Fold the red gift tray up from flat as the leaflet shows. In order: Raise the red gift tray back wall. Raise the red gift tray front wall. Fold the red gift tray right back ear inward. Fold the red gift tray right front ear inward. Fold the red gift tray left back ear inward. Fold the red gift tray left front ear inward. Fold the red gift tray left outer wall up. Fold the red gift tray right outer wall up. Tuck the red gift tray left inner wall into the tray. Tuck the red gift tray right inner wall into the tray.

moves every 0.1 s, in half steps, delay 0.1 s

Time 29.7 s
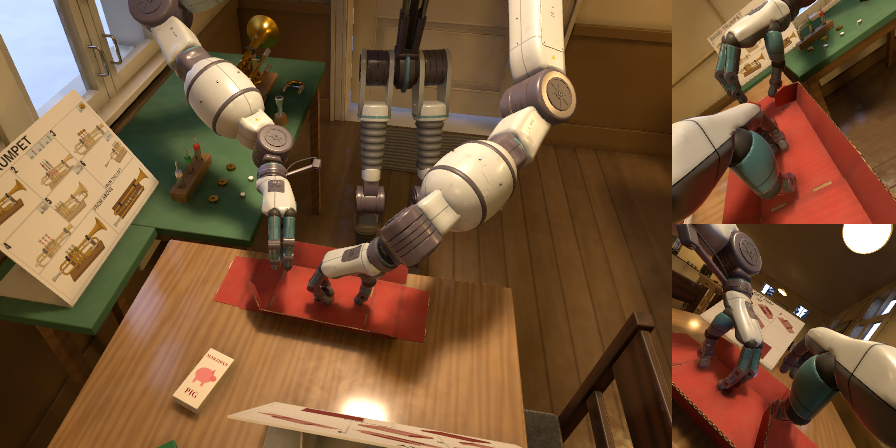C544 R480687420504585447507447416049t521523654i530593655m506593654e400611547 L509708412499600500598501480043t521472653i530409654m506408654e611635481

R517490483542498503500 L511480499500486497500
R520506485542498503500 L515442494500474497500i500499500e561492495
R523520490540498504500 L521426486498466499500t500502500i500499500e569486494
R523530493540498504500 L532440479499464502500t500502500e561488500
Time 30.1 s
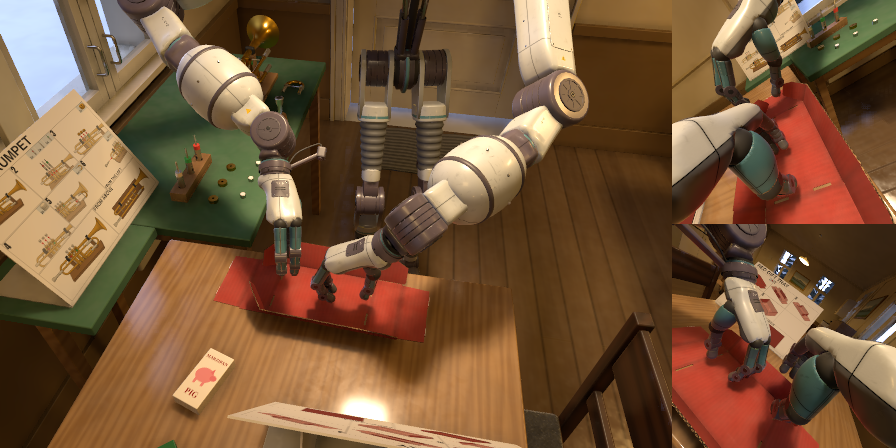C544 R484688418502596473510473404050t522523653i530593655m506593654e401606535 L512698410501600499600499496048t521476653i530408654m506407655e621634480

R519544495542498503500 L546464468500464503500
R512554492537498502500 L553468453500462503500
R508576496527498501500 L555480447500462500500
R503592500514498501500 L554490446500462500500
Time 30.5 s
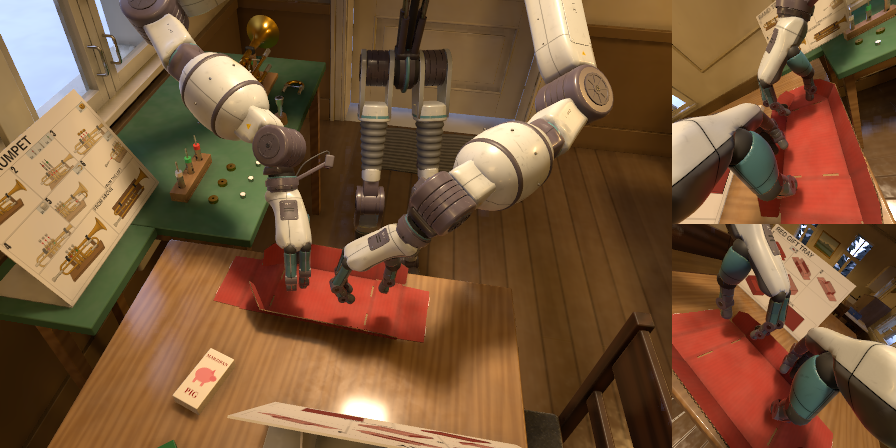C544 R487699418500600498512498401050t522523653i530593655m506593654e407609525 L523692402500600500597500523049t521477653i530407654m506407655e631632481

R500582503e520532488 L544494448500464500500
R499556502 L537500450500464500500
R499530502 L533506449497462500500
Rt500501500i500502499 L530512450497462500500
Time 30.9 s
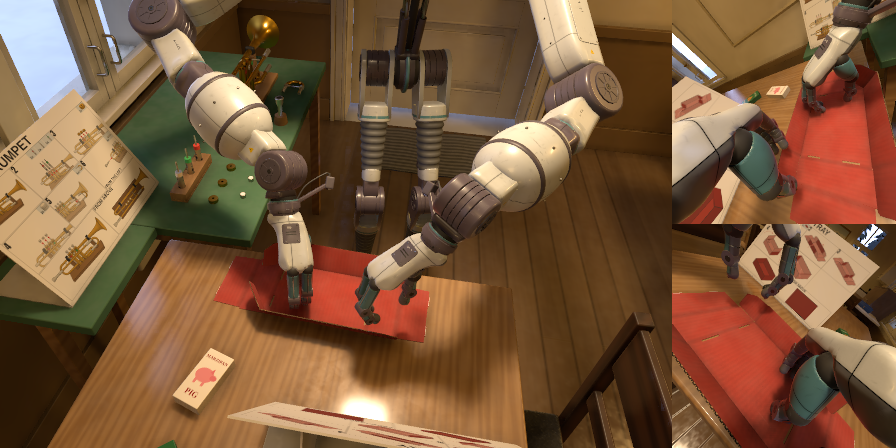C544 R488708418500600499512499401050t521522653i530592655m506593654e409612523 L531690391500600500588500548050t521477653i530407654m506407655e634632481

L522518453498462499500
Ri500501500 L514520463500464500500e496506502
Rt500500501 L505526478498464499500e495512509
L502538491498462499500e493524518
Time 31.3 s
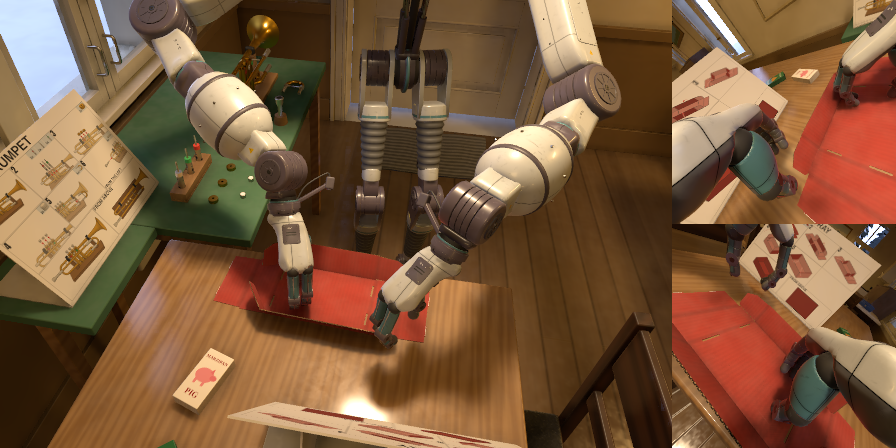C544 R488708418501600500512500401050t521522653i530593654m506593654e409612523 L535693384500600500575500567050t521477653i530407654m506407655e633633482

Rm500501500 L497558503498462499500
L499566504498466499500
L497546503498480499500
hold
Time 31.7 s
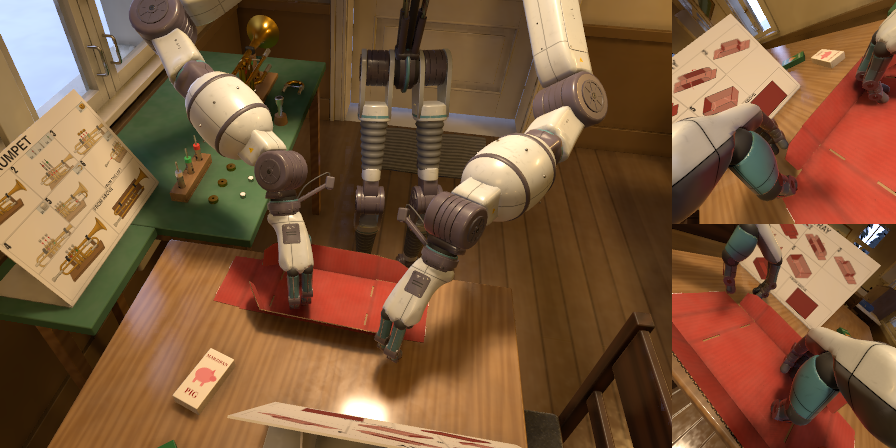C544 R488708418501600500512500401050t521523653i529593654m506593654e409612523 L535704385500600501555500583050t521477653i530407654m506407655e631639486

Ri501501501
Rt501500501
hold
hold
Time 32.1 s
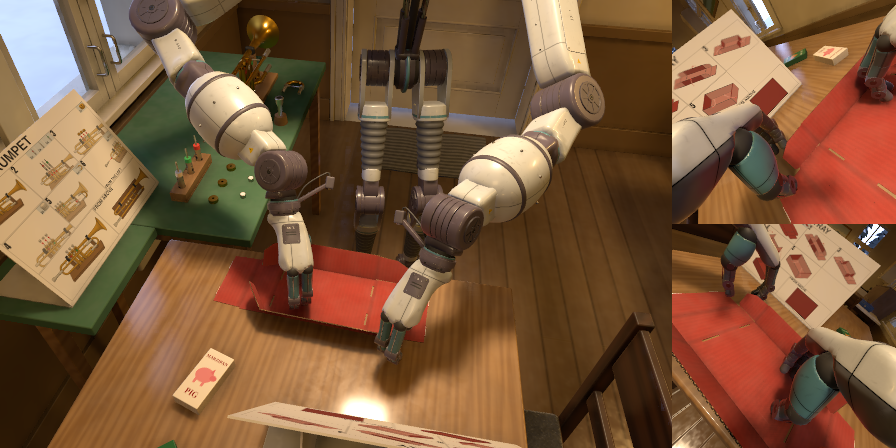C544 R488708418501600500512500401050t521523653i530593655m506594654e409612523 L535705385500600500555500584050t521477653i530407654m506407655e630640487

L497504495500500500500
L498504493
hold
hold
hold
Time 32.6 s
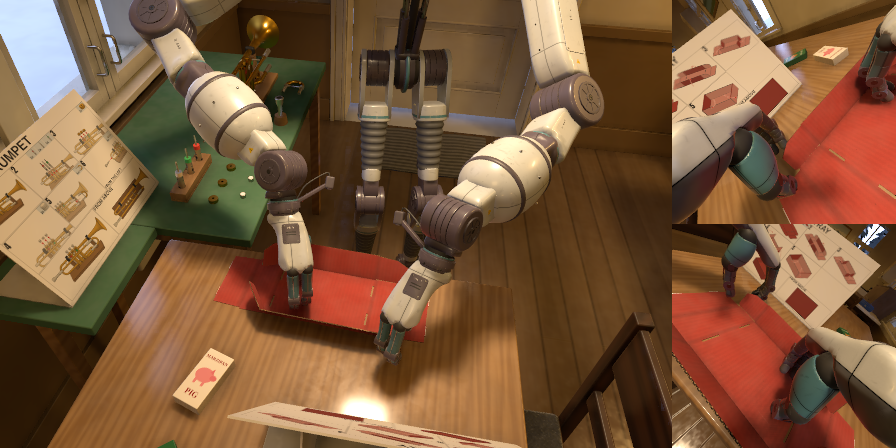C544 R488708418501600500512500401050t521523654i530593655m506594654e409612523 L535705385500600500555500584050t521477653i530407654m506407655e630640487

L504504514
Ri501502500 L508502532
Rt500499500 L510498542497502503500
L508488537495504503500
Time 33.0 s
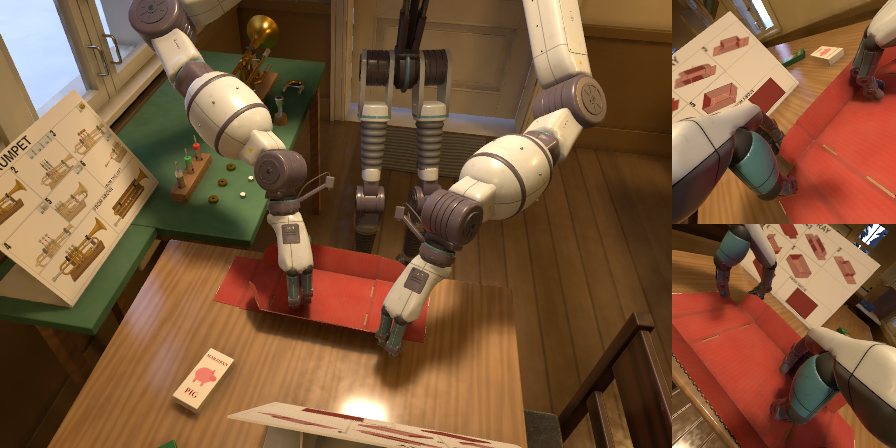C544 R488708418501600501512500401050t522523654i530593655m506594654e409612523 L536704390500600498555502583050t521477653i530407654m506407655e635643490

Ri500502500 L504490539493504505500
L496492540493504505500e537514527
L487498541492506507500
L478496537492506507500
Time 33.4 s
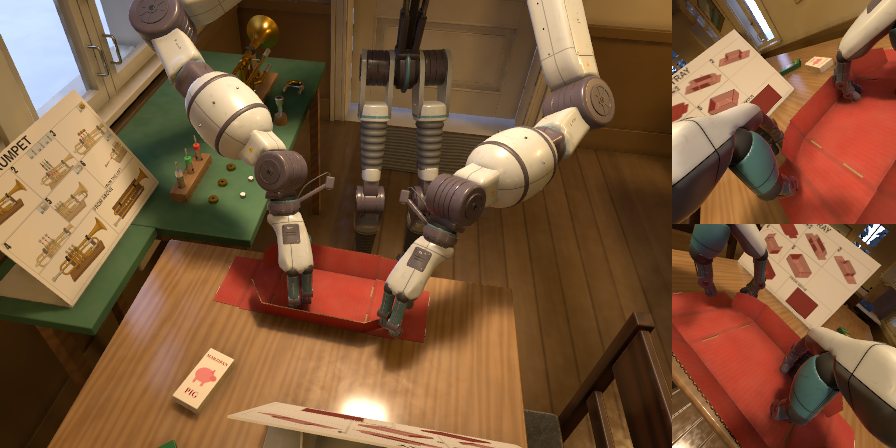C544 R488708418501600501512500401050t521523653i530593654m506594654e409612523 L536702399496600492557509581050t521477653i530407654m506407655e642646496

L469502532492506507500
L464502522491508508500
L460506514491508508500
L467506507489506507500
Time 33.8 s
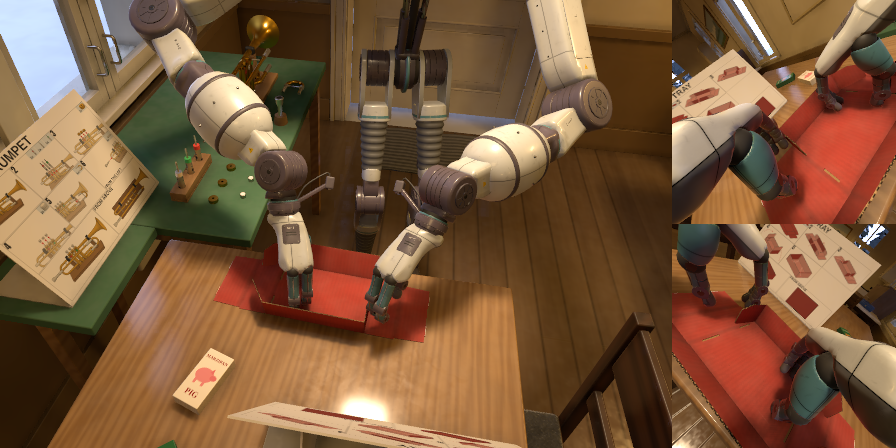C544 R488708418501600501512501401050t521523653i530593654m506594654e409612523 L529701404490598486561517578050t521477653i530407654m506407655e642650500

L506490505485498509500
Ri500502501 L552474509480488512500
L578472524476482514500
L575482544473480514500
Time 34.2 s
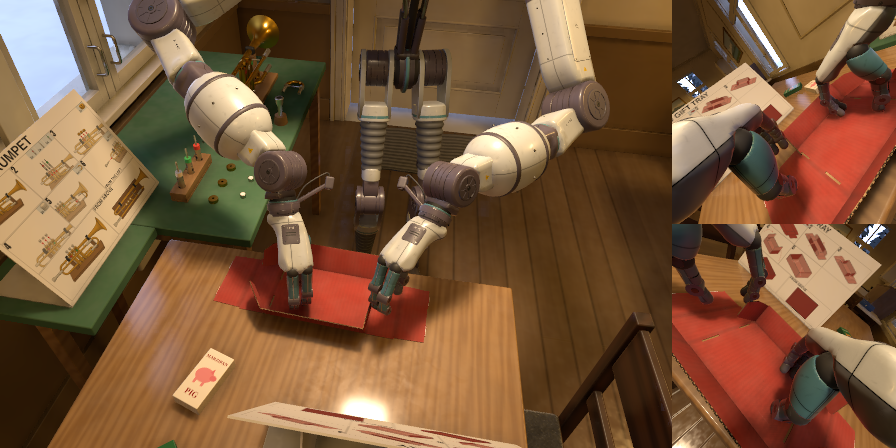C544 R488708418501600500512500401050t521523653i530593654m506593654e409612523 L536697406484595473554532578050t521477653i530407654m506407655e650656512

L563492566474482513500
Rt501499500i501503501 L549502580477482512500e529558643
L526514585474480513500e505558647
L502526581470478515500e472560650
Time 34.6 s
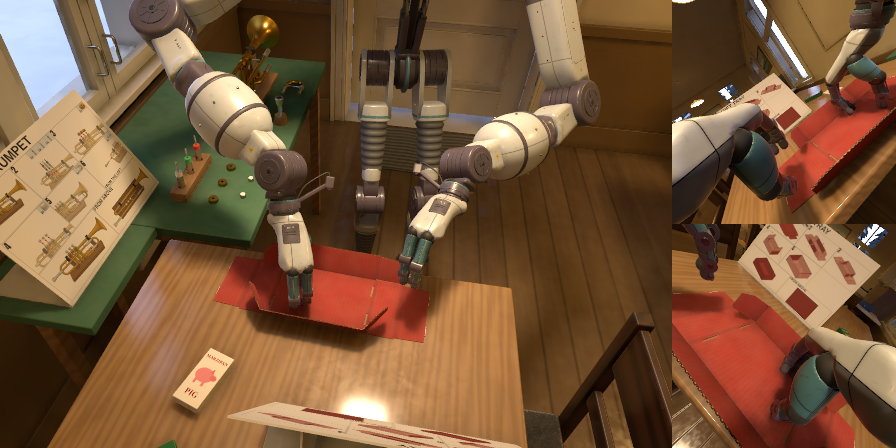C544 R488708418501600500512500401050t521523653i530593655m506593654e409612523 L546695419480588457541548578050t521477653i530407654m506407655e656665532

L475532554470478515500
L455532518472480513500
L458524489481486508500
Ri501504500 L474512469492496504500
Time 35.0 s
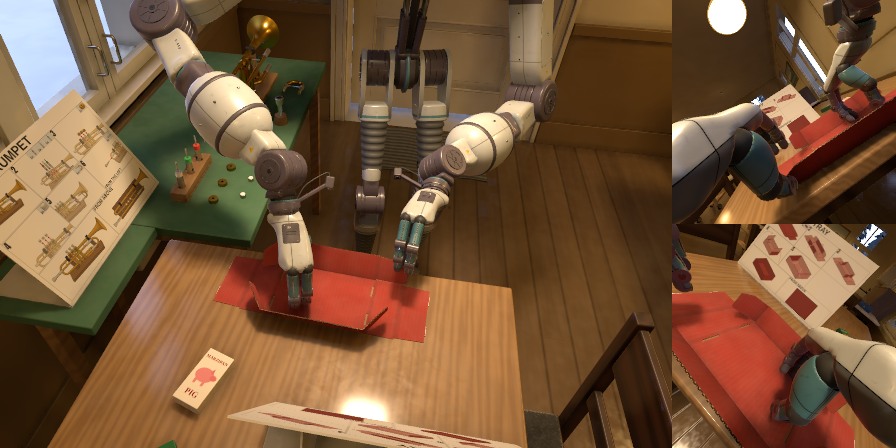C544 R488708418501600499512499401050t522523653i530593655m506593654e409612523 L540700427479575437524566571050t521477653i530407654m506407655e636679564

Rt500499501 L486494453497502500500
L488488454500506500500
Ri500503500 L480488461501508498500
L472488465500510500500
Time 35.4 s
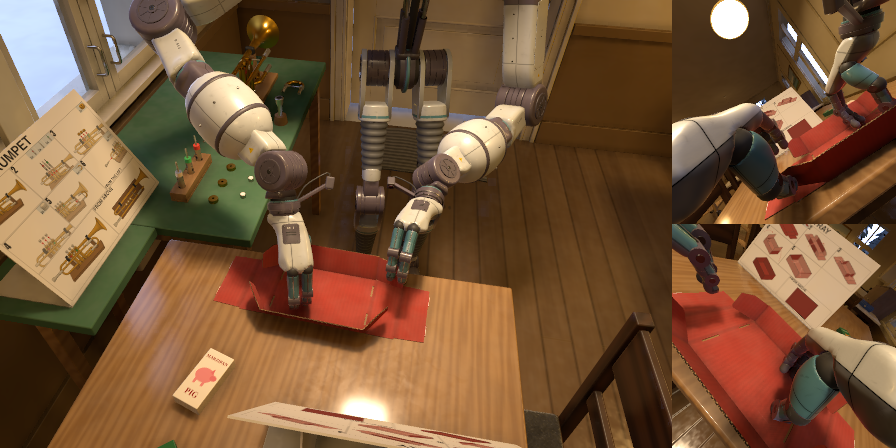C544 R488708418500600500512500401050t521523653i530593654m506593654e409612523 L537697418477574437527567569050t521478653i530407654m506407655e635678554

L465490470500510500500
Ri500503501 L462492474502512501500t501499500
L457496483503512500500e507486449
L455500492501512498500e504488457
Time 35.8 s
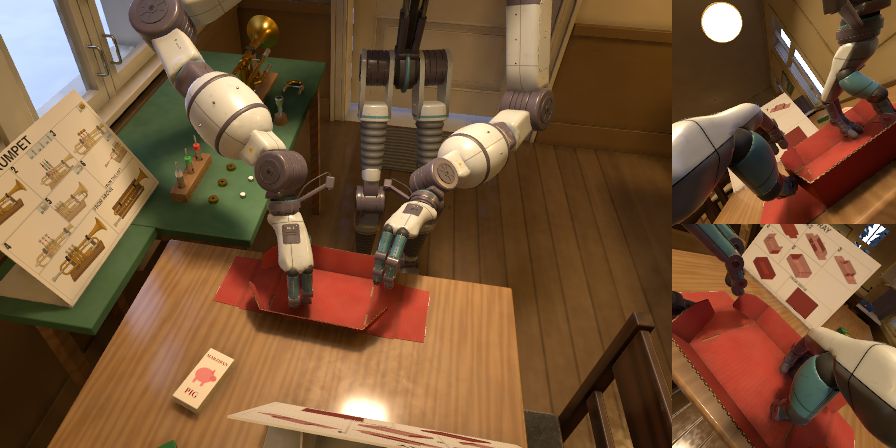C544 R488708418501600500512500401050t521523653i530593654m506593654e409612523 L529695414472574439532567567050t521478653i530407654m506407655e635675544

Ri500503501 L455502502500512500500e501490470
L460500509502512501500e502492478
L496484502505498507500e505498497
L536464490510482513500t501499499e505504517
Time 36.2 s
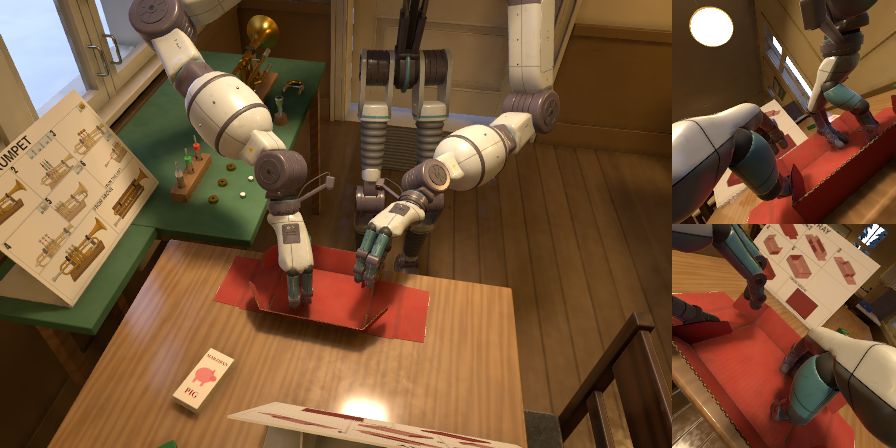C544 R488708418501600500512500401050t521523653i530593655m506593654e409612523 L523694415468574441534567566050t521477653i530407654m506407655e635674540

L561456482515472517500
Rt501499501 L561460482516468518500t500501500
L551474484515466517500t499501500e477512525
L541486484515466517500e466514524
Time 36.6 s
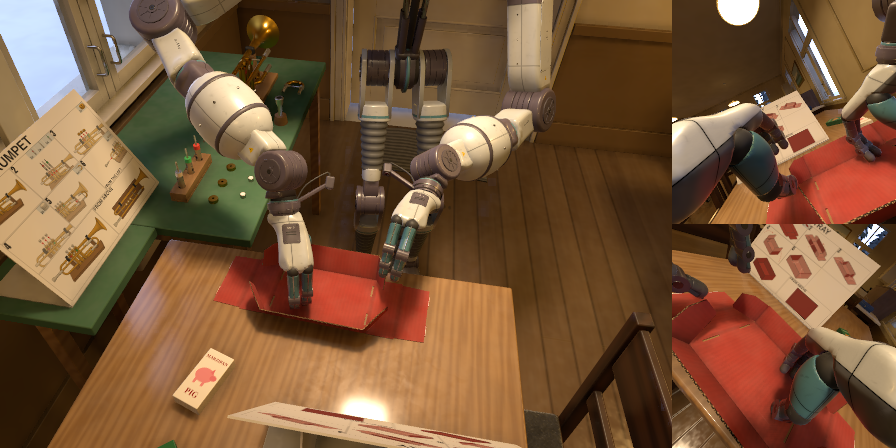C544 R488708418501600500513500401050t521523653i530593655m506593654e409612523 L535685413470576443511562577050t522477653i530407654m506407655e634676545

L535494482516466515500e457514519
L531498481516466515500e468506502
L529498480514466514500e487496482
Rt501498500i500503500 L528498478513466516500e499490466
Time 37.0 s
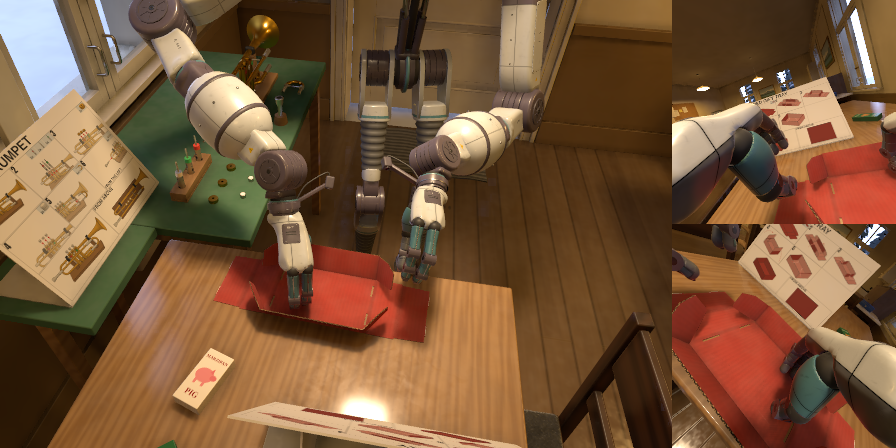C544 R488708418501600500513500401050t521523654i530593655m506593654e409612523 L542684410474579445486553583050t521477653i530407654m506407655e629677545

L525500479515466517500e501488457
L520500478516466515500e500486452
L515500478516468515500e485488457
L511500480516468515500e480488458
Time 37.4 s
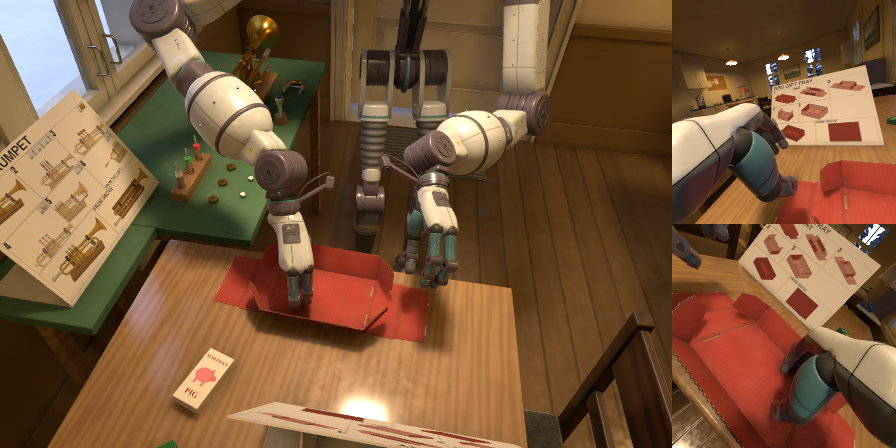C544 R488708418501600500513500401050t521523653i530593654m506593654e409612523 L547683406476582447460541582050t521477653i530407654m506407655e629674537

L504502483516466515500e465492467
L501502483516466515500e458492469
L497506485516468515500e461490466
L498510486516468515500e457492471
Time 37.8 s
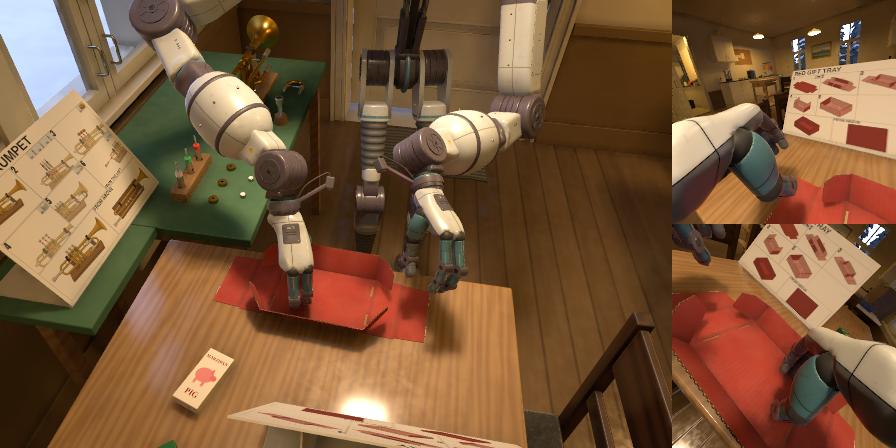C544 R488708418501600500513500401050t521523653i530593654m506593654e409612523 L547684404478584451438526574050t521477653i530407654m506407655e622672530

L496516486516468515500e441496481
L496520486516468515500e432498489
Rt502498501 L494524488516468515500e452490477
L496528489516466515500e464486468
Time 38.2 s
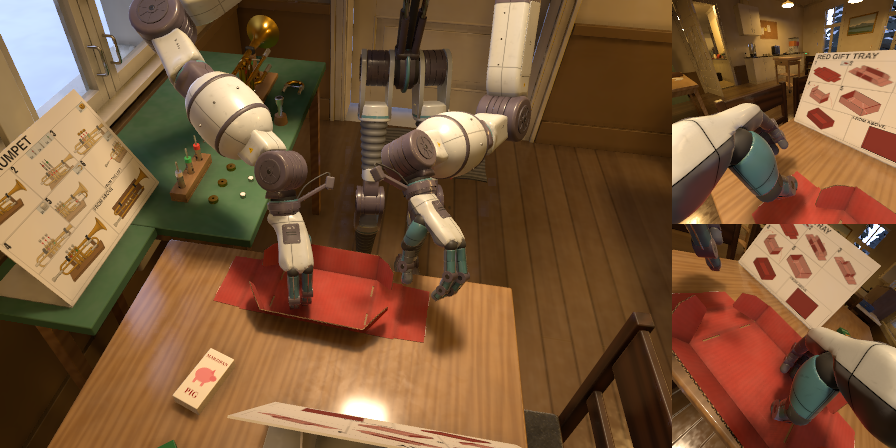C544 R488708418501600500513500401050t521523653i530593654m506593654e409612523 L547687402478587456420510560050t521477653i530407654m506407655e611671527

L499530489516466515500e464486471
L499534492516468515500e474484469
L498536493515468517500e490478461
L501540493515468517500e501474454
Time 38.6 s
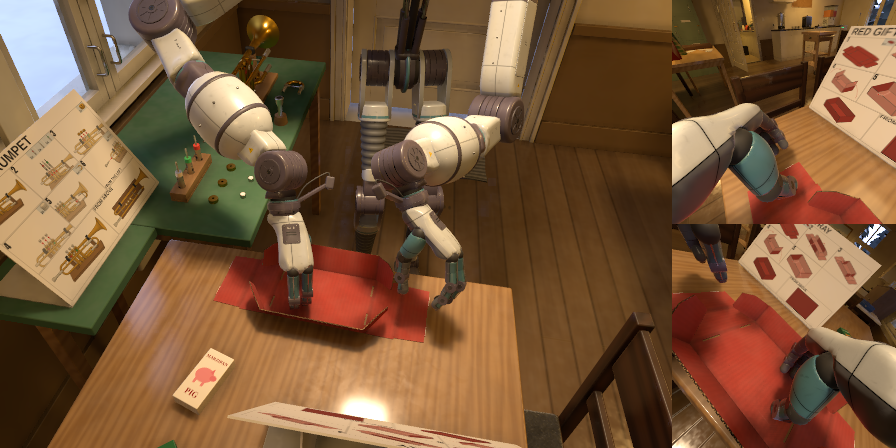C544 R488708418501600500513500401050t521523653i530593654m506593654e409612523 L547693401477588459408495540050t521477653i530407654m506407655e606668520

L501548496517468517500e497478462
L501554496516470515500e488482470
L498540496512480510500e489490481
L498518496e495494491
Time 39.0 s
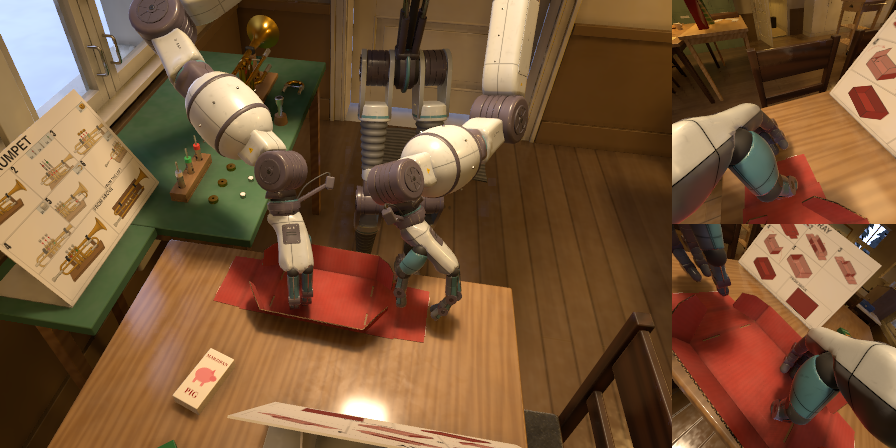C544 R488708418501600501513500401050t521523653i530593654m506593654e409612523 L547702400476590463404482520050t521477653i530407654m506407655e605665515

hold
L500500497500500500500
Rt502497500
hold
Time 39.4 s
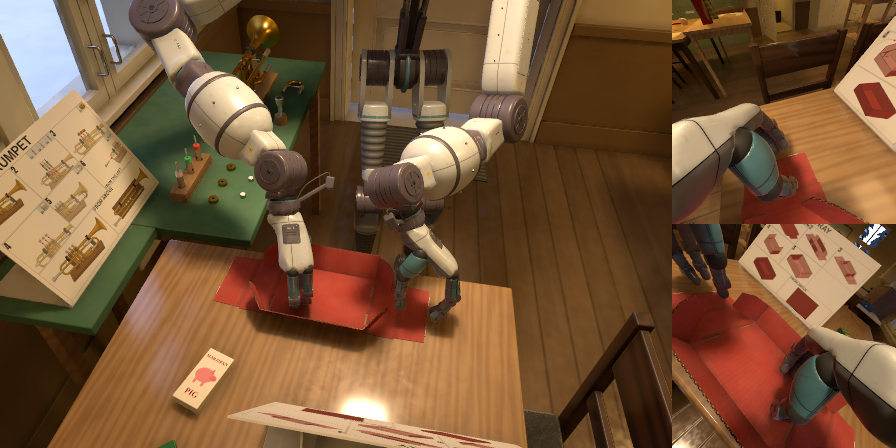C544 R488708418501600501513500401050t521523653i530593654m506593654e409612523 L547703401476590464404481518050t521477653i530407654m506407655e605664514

L498514496
L498528499
L490528502502500501500e500502500
Rt502498501 L481514505e501496493
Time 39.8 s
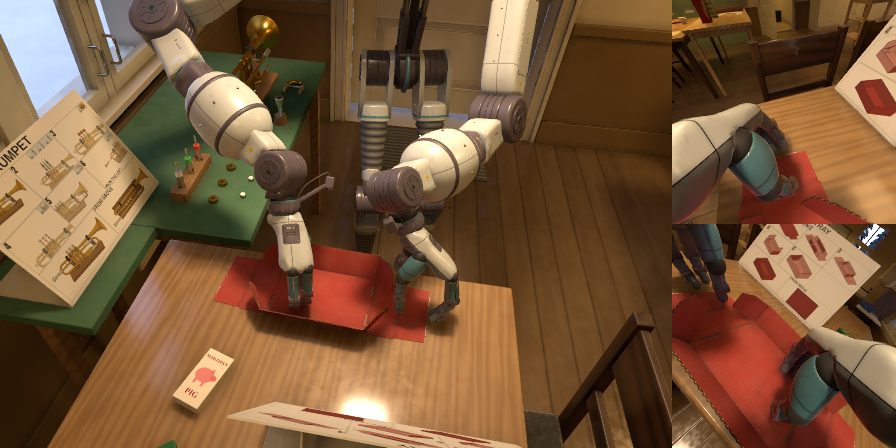C544 R488708418501600500513500401051t521522653i530593654m506593654e409612523 L546706401475590464404481518050t521477653i530407654m506408654e604665514

Ri501503501 L475506503m499499500e500492487
L473506502e498490486
L476500501e501492486
Ri500503501 L480492502m499507499e507492485
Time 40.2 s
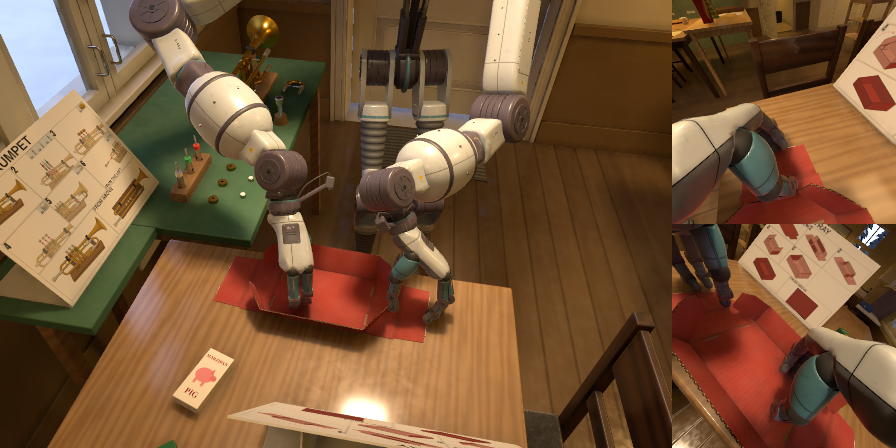C544 R488708418500600500513500401051t521522653i530593655m506593654e409612523 L543705402476590464403482518054t521477653i530407654m506398656e605662511

L484484500m499511498e510490485
L486478499m499515497e508488483
L483476502m500518496e503490487
Rt502499501 L479478504m500520496
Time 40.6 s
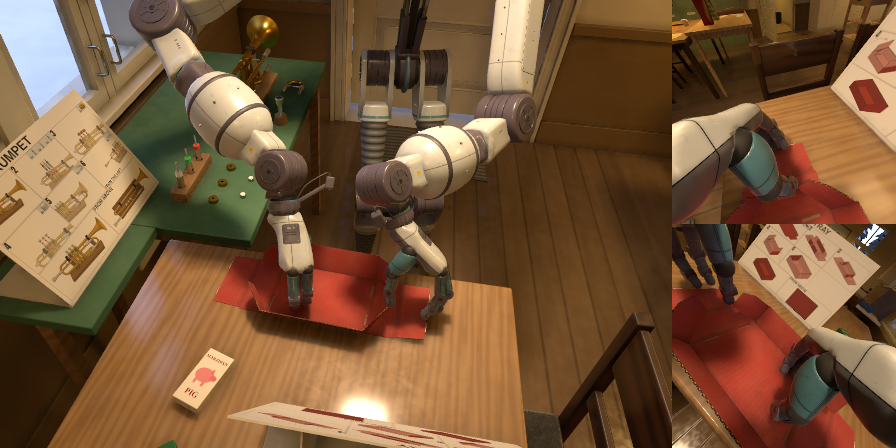C544 R488708418500600500513500401051t521522653i530592655m506593654e409612523 L542701402476590463403482519056t521477653i530407654m506396656e607660508

L475476503m500522495
L475478503m499523495
Ri500504500 L490490502507502508500m500524495
L513506503512506514500m499522495
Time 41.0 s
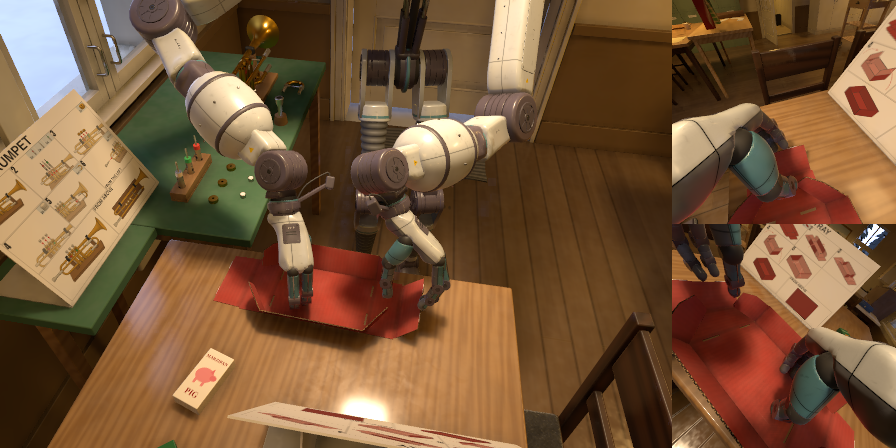C544 R488708418501600500513500401050t521523653i530593655m506593654e409612523 L539695403475590465404481519047t521477653i530407654m506412652e606659506

L534516502515508517500m500510498
L541514500516508518500m499502500
L542520493517510521500m500497502e547506509
L542534490518516525500m500494503
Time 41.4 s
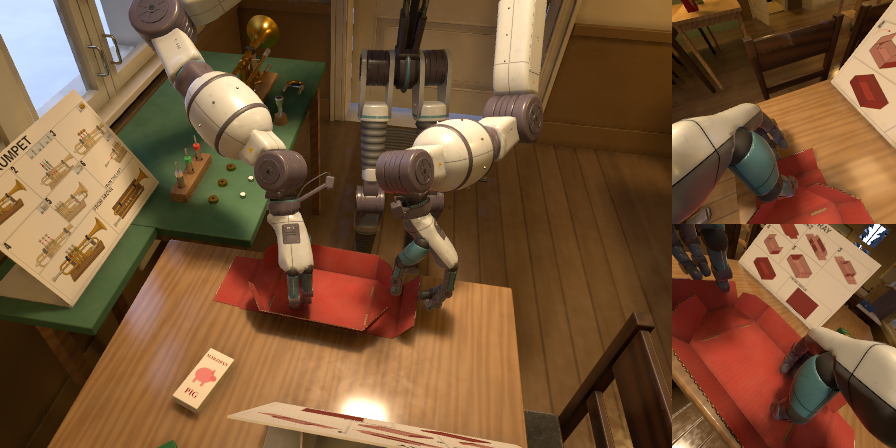C544 R488708418501600501513500401050t521523653i530594655m506593654e409612523 L545697404464590474407470522043t521477653i530407654m506421650e611661508

L533542491520518529500m500490503e549504509
L519532492521518532500m500489502e551492494
L508518493514512521500e541486487
Rt502497500 L501508496507506511500
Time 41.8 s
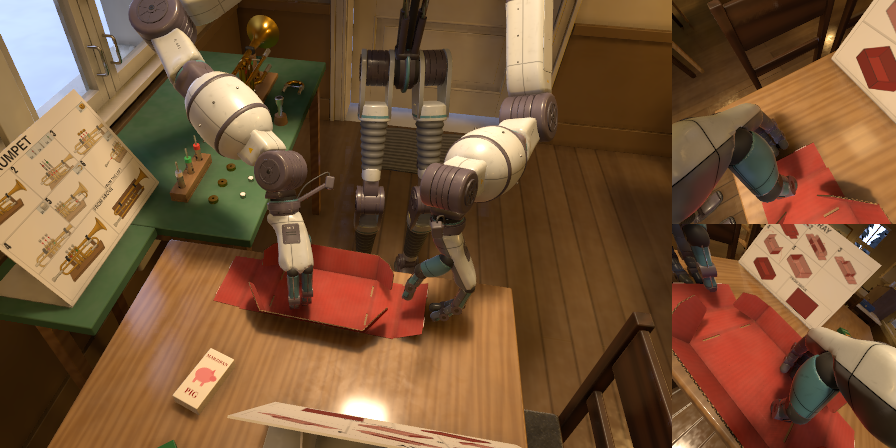C544 R488708418500600501513500401050t521523654i530593655m506593654e409612523 L550703403444583492419448527049t521477653i530407654m505409654e623660508

hold
L497504497
hold
L488502498505504509500
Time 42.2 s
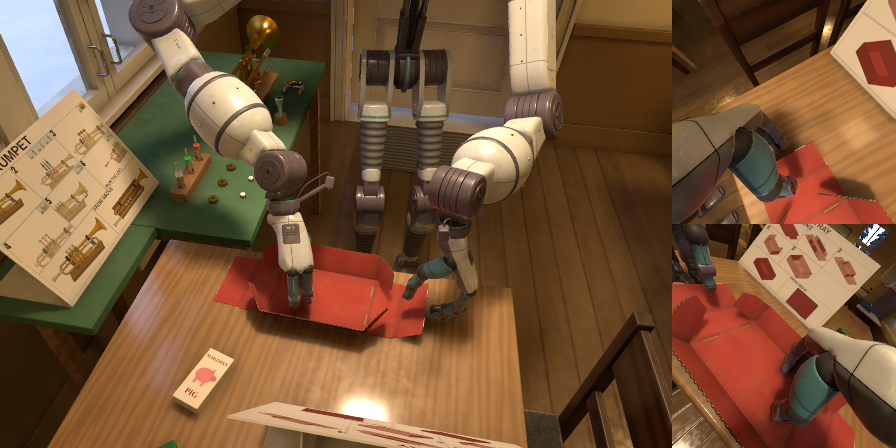C544 R488708418501600500513500401051t521523653i530593654m506593654e409612523 L550703403443582493420446528050t521477653i530407654m505407654e624660508

L475502503512512520500
Rt502498501 L471498505513512528500e508496496
L473492504511510532500e525494494
L480484502509506533500e526496500
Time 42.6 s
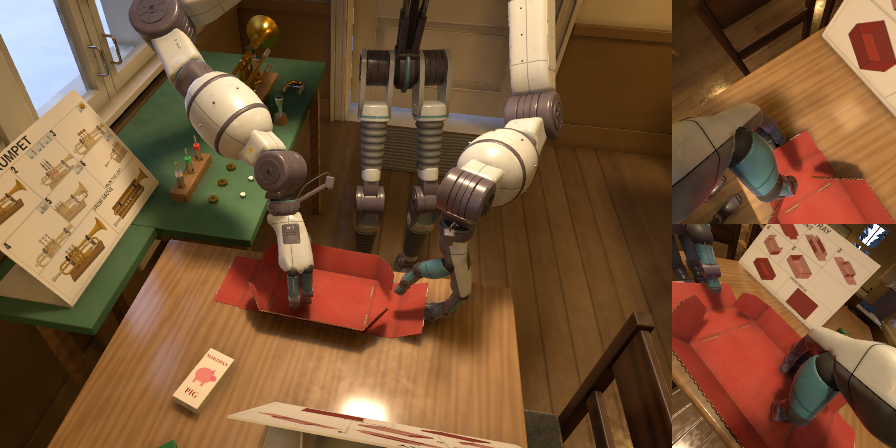C544 R488708418501600500513500401051t521523653i530593654m506593654e409612523 L544701405429571503433432528050t521477653i530407654m505407654e625659507

L480474502508506535500e512502504
L476466501508506535500e513500503
Ri501503501 L469466503508506535500e519494495
L466468504508506535500e523490490
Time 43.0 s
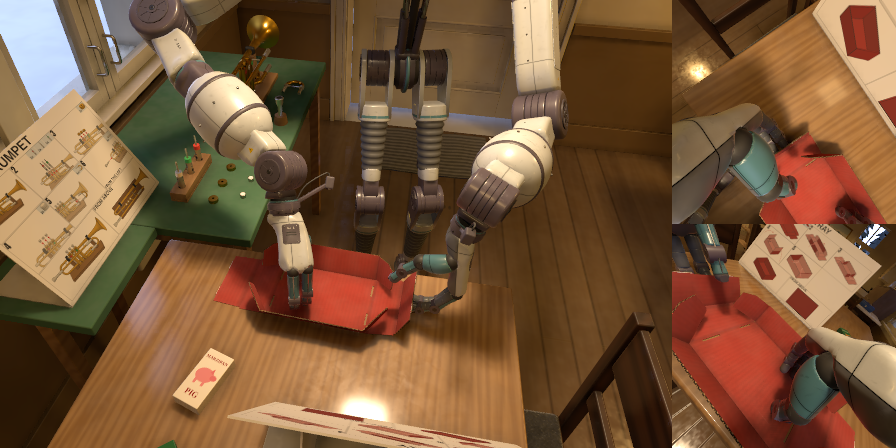C544 R488708418501600500513500401050t521523653i530593654m506593654e409612523 L538694407415552510452416526050t521477653i530407654m505407654e629659507

L463470504510508536500e520490491
L462482506508506532500m500499501e505498497
L459494506507504526500
Ri500504501 L453510508505504522500
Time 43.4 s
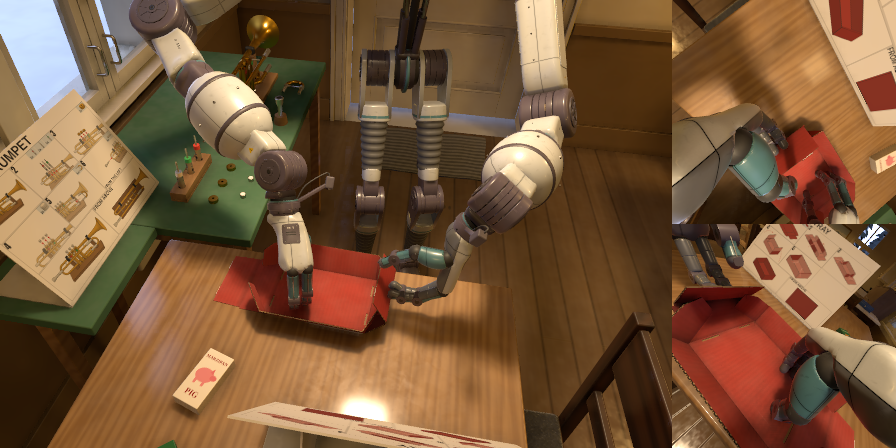C544 R488708418501600500513500401051t522522653i530593655m506593654e409612523 L531687408406531516473407524048t521477653i530408654m506409654e630658506

L448524510505504519500m500497502
L448538510506502518500m500493503
Rt501498501 L451542510506502518500i500496501
L459532506503502515500i500499500m501495501
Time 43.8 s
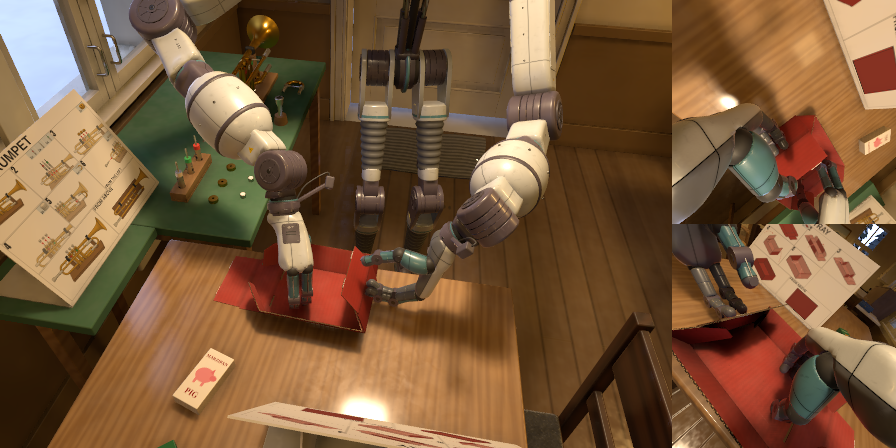C544 R488708418501600500513500401050t522523653i530593655m506593654e409612523 L521691411404518520486403521050t521477653i530407655m506408655e623661508

Ri500504500 L471526505
L484514500500500503500m500496501
L494506498
L529492490498502490500m500495500
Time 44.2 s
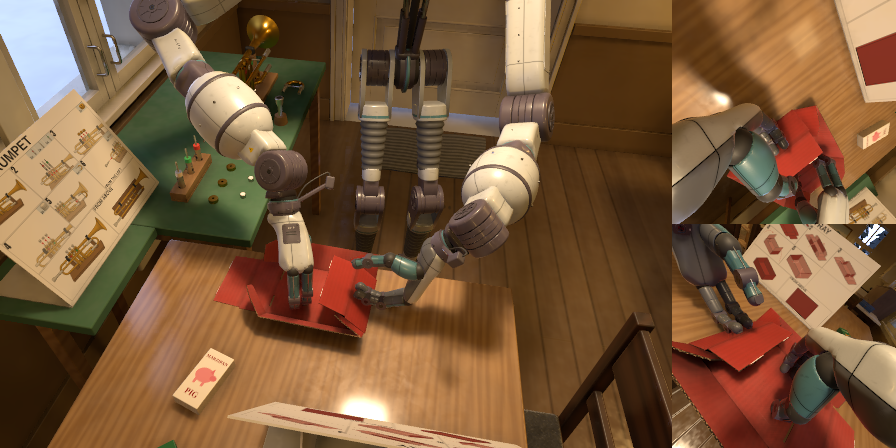C544 R488708418500600500513500401050t521523654i530593655m506593654e410612523 L518693411403515520489403520050t521477653i530407654m506407655e620661509

L570478479495506478500m500495500
L587462472488510470500
L576458476488514467500m500501499
Rt501497500 L551454482484520472500m500503499
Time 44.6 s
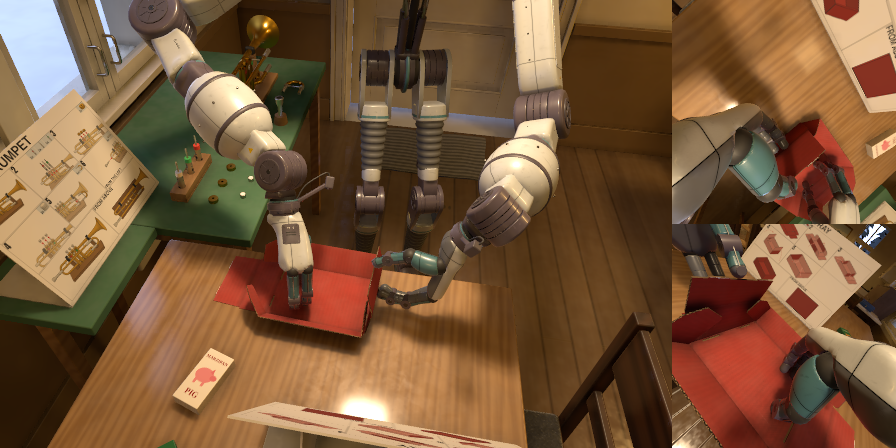C544 R488708418500600501513501401050t521523654i530593655m506593654e409612523 L533688408409534524473408528052t521477653i530407654m506403655e630656504

R496526505499502502500 L529450483478526480500
R491492505497512497500 L517452485477530484500m500502500e529462464
R482448506497526495500 L511454486476530486500
R476412504493536492500t500499500i499500500 L506462489476530486500
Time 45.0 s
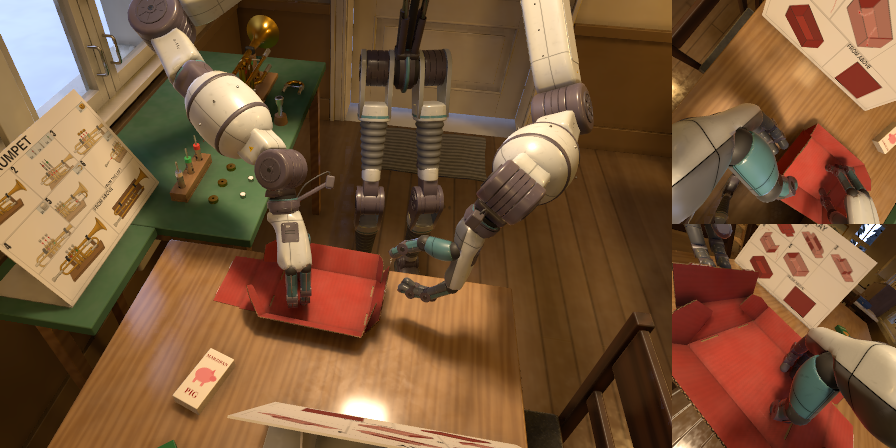C544 R487707419502600500507500400054t522521653i530596655m506594654e409612523 L538680406418548533469416545051t521477653i530407654m506406654e635651498

R474408507493540492500t499502500i500497500 L500474497477530487500
R466440514495540491500 L493488505477530487500
R457466512495540491500e481480523 L488492503477530487500
R445482515496540492500 L480494502477530487500
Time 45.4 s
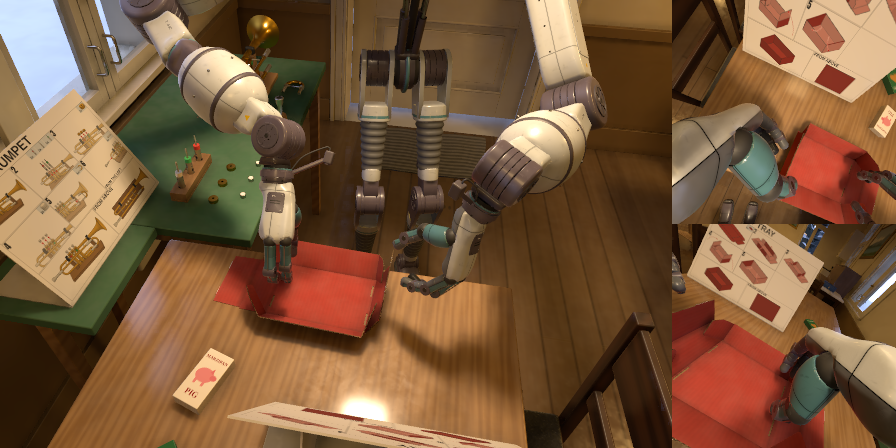C544 R480690420508599494476496403051t522522653i530594655m506594654e403606531 L537674406433563540475431568050t521477653i530407654m506406654e637644492

R436484516498538490500 L473496504477530487500
R429486518498538490500 L471496507476530488500
R425488520496540492500 L468494511474530487500
R427490518496540492500 L468496511476530486500
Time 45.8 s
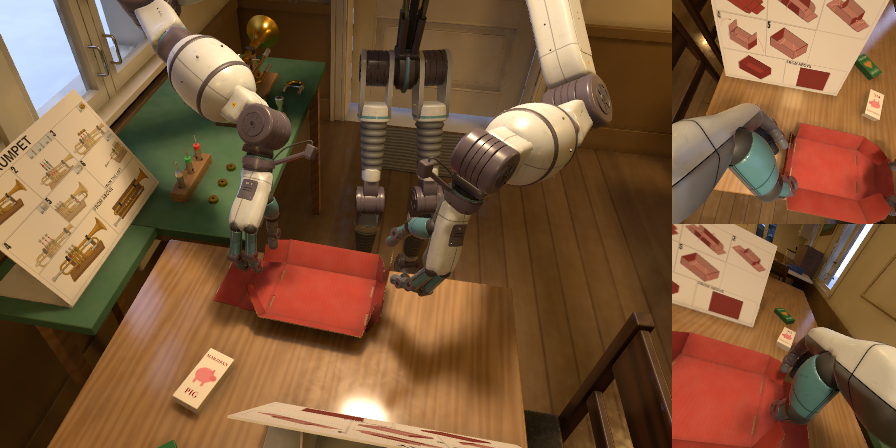C544 R465686423513598488449496414051t521523653i530594655m506594654e399601538 L532673407449576540485446583050t521477653i530407654m506406654e636641489

R429494518496538492500 L466498511477530487500
R438496514496538492500 L467500509477530487500
R447498511495538491500 L467502509476528488500
R464500507495540491500 L464510512476528488500
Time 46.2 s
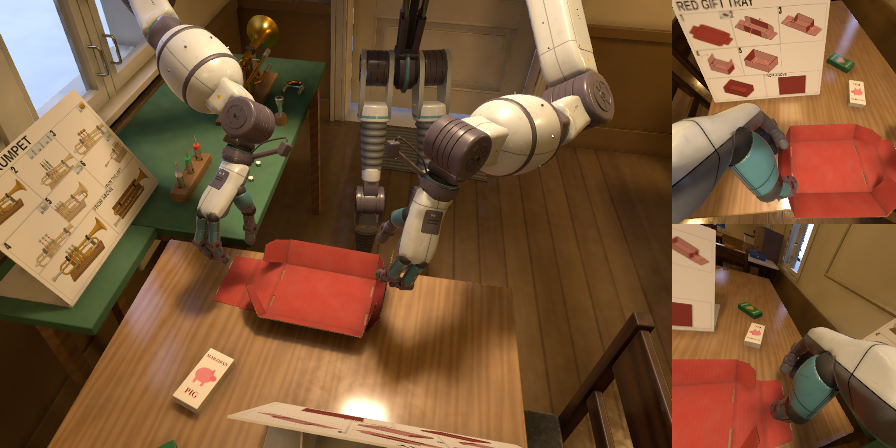C544 R452685426515597481427498431051t521523653i530594655m506594654e396598543 L526673409465587535500462593050t521477653i530407654m506406654e634638486

R478502505498540490500e505508494 L462522516477530487500e489494491
R492506501498538490500 L457536515477530487500e487496494
R497510495496538492500 L457548515476530488500
R499518494496538492500 L460560514476530488500
